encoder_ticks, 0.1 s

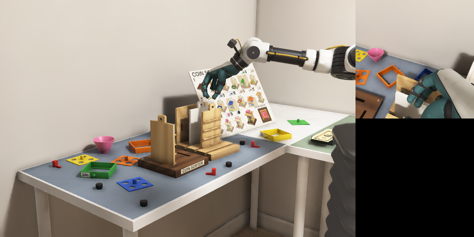R joints 10 70 92 67 -53 44, 515 -550 215, 26 38 -89, 84 -54 2, 21, tips 15 29 124, 24 64 125, 6 65 125, -10 40 66, -22 39 60. Torso joints 343. Base. Camera 339 992 516, 18 -95 -24, -98 -19 -1
2164,2844,3090,2811,1446,2546,21,15,29,124,24,64,125,6,65,125,-10,40,66,-22,39,60,343,0,0,2048

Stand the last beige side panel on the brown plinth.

2154,2851,3089,2810,1451,2575,21,15,29,124,24,65,125,6,65,125,-10,40,66,-21,39,60,343,0,0,2048
